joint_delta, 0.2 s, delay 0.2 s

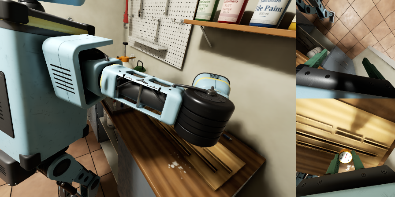R joints 103 103 -100 107 -93 82 7, 282 -590 132, 1 -1 -100, -4 -100 1, 36. L joints -14 68 41 134 85 -113 31, 252 447 193, 0 -1 -100, 0 100 -1, 110. Torso joints 503. Base. Camera -287 -562 538, 81 31 -50, 42 -90 12

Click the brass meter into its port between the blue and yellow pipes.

R507414527630507540714486 L499500498499499502499500 T501 B500500500
